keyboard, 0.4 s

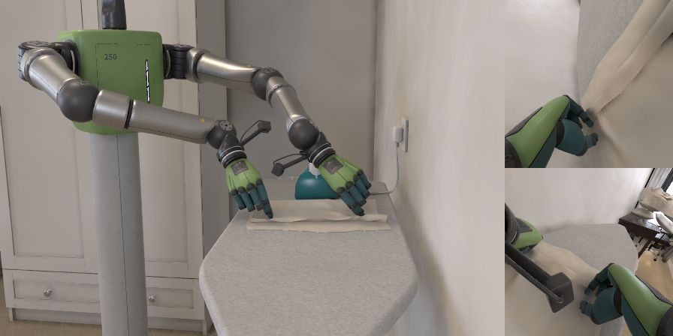R 31 324 1195, 42 91 1, 11 -4 -99, 4, tips 15 33 124, 16 60 125, 6 44 74, -10 40 67, -21 39 59. L 236 325 1190, 56 83 8, -19 3 98, 4, tips 15 -33 124, 16 -60 125, 6 -44 74, -10 -40 66, -21 -39 59. Camera 1219, 0 18 98, 100 1 0

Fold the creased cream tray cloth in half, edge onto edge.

R> d1 f2 s2 z9 thumb -1 -5 1 index -1 3 0 L> d2 f3 s1 z9 thumb 0 4 1 index -1 -5 0
